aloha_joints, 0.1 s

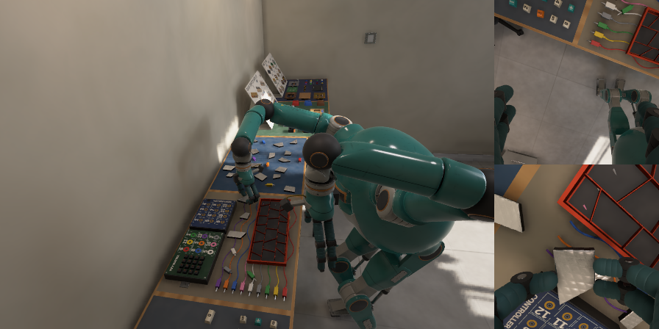R joints 129 55 -87 99 106 -83 -45, 506 -74 56, -2 1 -100, -44 90 2, 32, tips 0 -26 129, 12 23 131, -12 23 131. L joints 51 135 0 104 -44 100 -66, 368 378 266, 0 0 -100, 0 -100 0, 126, tips 0 75 145, 12 -74 147, -12 -74 147. Torso joints 348. Base. Camera 535 865 786, -4 -85 -52, -99 9 -8
[0.884, 2.353, 0.003, 1.815, -0.768, 1.737, -1.146, 1.00, 0.000, 0.075, 0.145, 0.012, -0.074, 0.147, -0.012, -0.074, 0.147, 2.248, 0.957, -1.517, 1.734, 1.843, -1.453, -0.792, 0.26, 0.000, -0.026, 0.129, 0.012, 0.023, 0.131, -0.012, 0.023, 0.131, 0.348, 0.000, 0.000, 0.000]

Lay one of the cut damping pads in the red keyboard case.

[0.887, 2.352, 0.001, 1.815, -0.769, 1.737, -1.146, 1.00, 0.000, 0.075, 0.145, 0.012, -0.074, 0.147, -0.012, -0.074, 0.147, 2.254, 0.811, -1.473, 1.714, 1.830, -1.470, -0.919, 0.14, 0.000, -0.023, 0.128, 0.012, 0.021, 0.130, -0.012, 0.021, 0.130, 0.348, 0.000, 0.000, 0.000]
